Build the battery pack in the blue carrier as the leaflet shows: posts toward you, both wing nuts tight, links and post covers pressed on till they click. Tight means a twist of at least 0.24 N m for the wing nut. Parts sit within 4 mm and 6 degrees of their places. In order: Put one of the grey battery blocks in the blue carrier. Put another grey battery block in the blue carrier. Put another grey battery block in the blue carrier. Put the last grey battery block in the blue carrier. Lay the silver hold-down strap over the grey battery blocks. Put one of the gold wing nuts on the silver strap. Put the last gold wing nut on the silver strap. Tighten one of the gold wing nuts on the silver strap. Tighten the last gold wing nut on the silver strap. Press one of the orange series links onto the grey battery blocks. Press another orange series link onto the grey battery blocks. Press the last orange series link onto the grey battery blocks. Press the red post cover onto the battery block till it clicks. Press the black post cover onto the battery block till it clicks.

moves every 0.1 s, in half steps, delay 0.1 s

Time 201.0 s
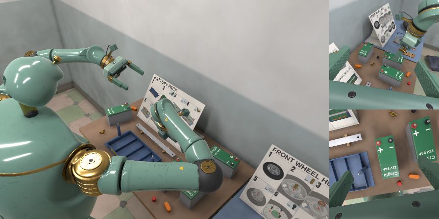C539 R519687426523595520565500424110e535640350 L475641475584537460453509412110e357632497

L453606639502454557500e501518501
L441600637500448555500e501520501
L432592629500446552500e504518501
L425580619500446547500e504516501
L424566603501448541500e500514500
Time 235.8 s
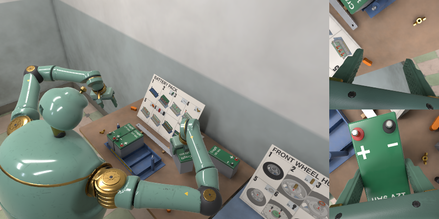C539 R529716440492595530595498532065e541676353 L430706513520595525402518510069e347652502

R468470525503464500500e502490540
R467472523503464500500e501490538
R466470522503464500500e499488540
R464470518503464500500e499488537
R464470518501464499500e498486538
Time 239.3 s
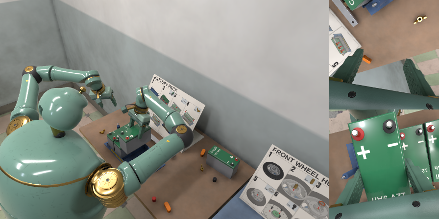C539 R472710462477596481436499577065e523663411 L430706513521594526402519509069e346652501

R500518500
R500532500
R500544497
R500548497
R500540497499498501500
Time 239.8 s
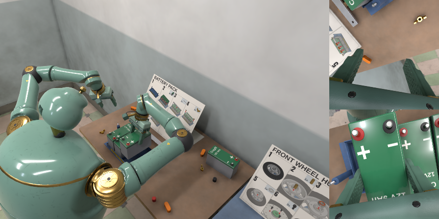C539 R473722462477596482436499577065e523670412 L430706513521594525402519509069e346652501

R499524499
R499506499
R499494499
hold
hold
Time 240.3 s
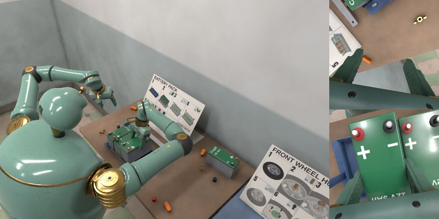C539 R473730462477595481435499576065e523675412 L430706513521594526402519509069e346652501

hold
R500484497500500500506
hold
hold
R499500499
R496488501
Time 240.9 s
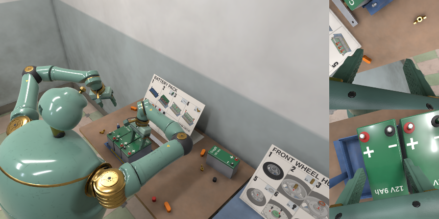C539 R473729462477595481435499576061e523675412 L430706513521594526402519509069e346652501

R499506496
hold
hold
hold
hold
hold
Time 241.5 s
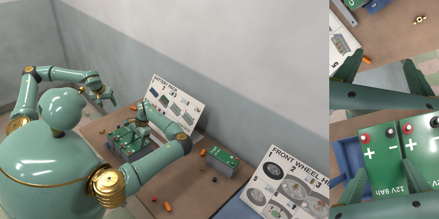C539 R473730462477595481435499576061e523675412 L430706513521594526402519509069e346652501

R500498500501500499508
hold
R499496499500500500500
R499478499
R501458499500502500519
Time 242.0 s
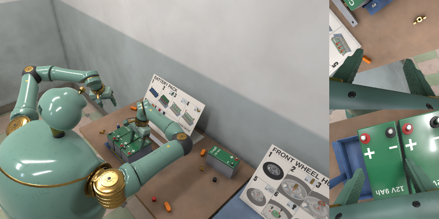C539 R473730462477596481435499576069e523675412 L430706513521594526402519509069e346652501

R514454497497510494500
R530462494495518489500
R553472491493524484500
R571482490495528483500
R584488489495532480500
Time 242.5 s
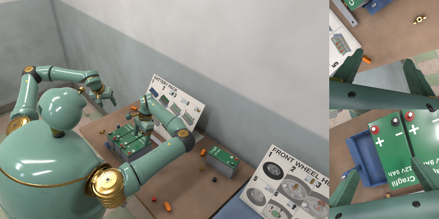C539 R481720461483597481447507585088e525668409 L429706513521594526402519509069e346652501

R588492488495532480500
R594496488495532480500
R595498486496532482500
R595498486498532480500
R595500486498530480500
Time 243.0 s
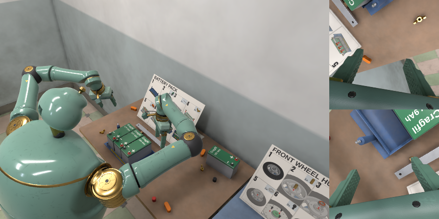C539 R506719457493598480478518596088e530662400 L430706513521594526402519509069e346652501

R596500488498530480500
R596500488499532479500
R596498488500532480500
R595500486500532480500
R595500486502530479500
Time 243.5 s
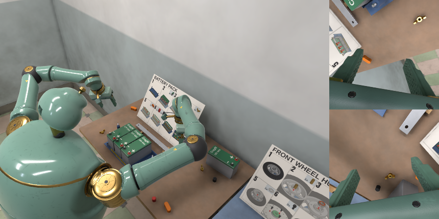C539 R535719452505598479514520597088e533660392 L430706513521594526402519509069e346652501

R596500488502530479500
R596500488503532480500
R596500488505532479500
R596500488505530479500
R596502488505530479500
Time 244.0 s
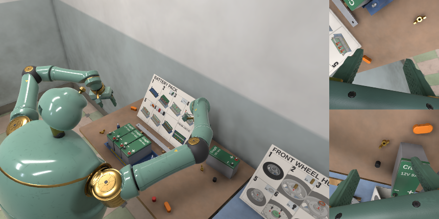C539 R561719448516596478545512588088e534660391 L430706513521594526402519509069e346652501

R595506489506530480500
R592510489506528480500
R577518490506524483500
R558522494506518486500
R533516496503510492500
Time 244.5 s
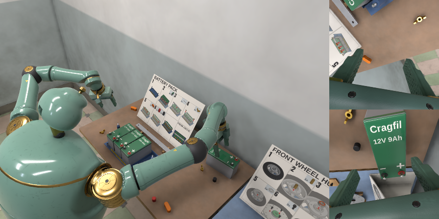C539 R582722445524594477565501576088e533664394 L430706513521594526402519509069e346652501

hold
hold
hold
hold
hold
R500500503
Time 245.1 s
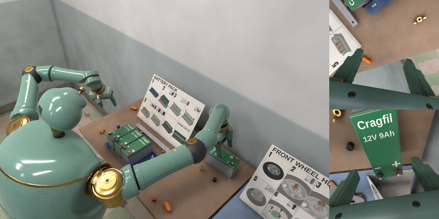C539 R585723444526594477567499574088e533666396 L430706513521594526402519509069e346652501

hold
R500500503
R500500500
hold
hold
R500530497501500499500
